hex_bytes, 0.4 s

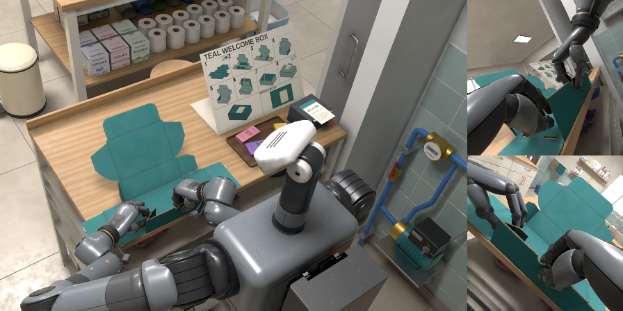R -22 1301 985, -11 99 7, -71 -12 69, 0, tips 17 41 122, 24 56 124, 6 53 124, -13 50 121. L -131 1315 946, 45 73 52, -20 65 -74, 4, tips 17 -36 124, 24 -57 125, 6 -57 125, -13 -57 121. Base. Camera 1357, 8 73 68, 99 -10 0

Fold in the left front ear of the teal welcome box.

800800800800800800FFF7FF7F280080080080080080080080D7F27FA8867A98D176BA80959F2E800800800800800800800800800800800800800800800
